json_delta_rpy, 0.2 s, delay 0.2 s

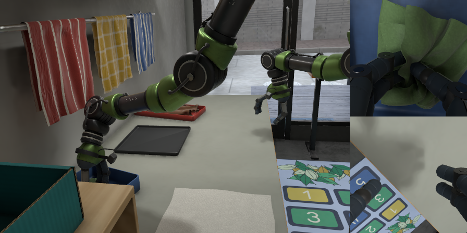R 359 -302 80, 37 0 -93, 93 1 37, 65, tips 0 -42 145, 12 41 147, -12 41 147. L 546 411 26, 1 -2 -100, -25 97 -2, 0, tips 0 9 146, 12 -8 148, -12 -7 148. Base. Camera -180 815 515, 65 -68 -33, -74 -67 -6

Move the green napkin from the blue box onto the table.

{"left": {"position": {"x": -0.5, "y": 2.4, "z": 8.5}}}
